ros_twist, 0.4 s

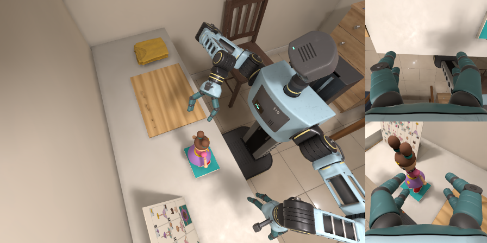R 434 -72 306, 62 46 -63, 59 -81 0, 75, tips 19 -47 132, 19 45 131, -19 46 132, -19 -45 131. L 377 362 211, 0 0 -100, 0 -100 0, 112, tips 19 66 131, 19 -66 131, -19 -66 131, -19 66 131. Base. Camera 635 244 945, -16 -43 -89, -92 39 -2

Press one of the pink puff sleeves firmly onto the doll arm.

right_twist: {linear: {x: 0.030, y: 0.013, z: -0.035}, angular: {x: 0.00, y: 0.00, z: 0.69}}
right_gripper: {position: 0.062}
right_thumb: {thumb_x: 0.000, thumb_y: 0.014, thumb_z: 0.000}
right_index: {index_x: 0.000, index_y: -0.010, index_z: 0.000}
right_middle: {middle_x: 0.000, middle_y: -0.013, middle_z: 0.000}
right_ring: {ring_x: 0.000, ring_y: 0.015, ring_z: 0.000}
left_twist: {linear: {x: 0.001, y: 0.000, z: 0.000}, angular: {x: 0.00, y: 0.00, z: 0.00}}
left_gripper: {position: 0.112}
left_thumb: {thumb_x: 0.000, thumb_y: 0.000, thumb_z: 0.000}
left_index: {index_x: 0.000, index_y: 0.000, index_z: 0.000}
left_middle: {middle_x: 0.000, middle_y: 0.000, middle_z: 0.000}
left_ring: {ring_x: 0.000, ring_y: 0.000, ring_z: 0.000}
cmd_vel: {linear: {x: 0.000, y: 0.000}, angular: {z: 0.000}}
